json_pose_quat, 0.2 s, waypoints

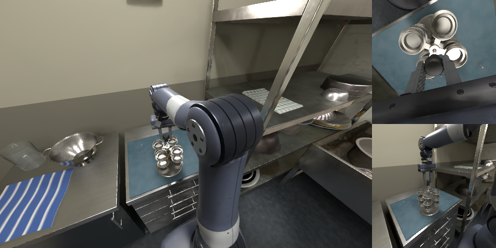R 471 43 250, -1 0 -100, 14 99 0, 32. Base. Camera 21 121 671, 73 -30 -61, -38 -93 0
{"arm": {"position": [0.471, 0.043, 0.250], "rotation": [0.005, -0.071, -0.997, 0.000], "gripper": 0.032}, "base": [0.000, 0.000, 0.000]}

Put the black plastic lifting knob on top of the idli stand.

{"arm": {"position": [0.472, 0.045, 0.220], "rotation": [0.006, -0.077, -0.997, 0.003], "gripper": 0.023}}
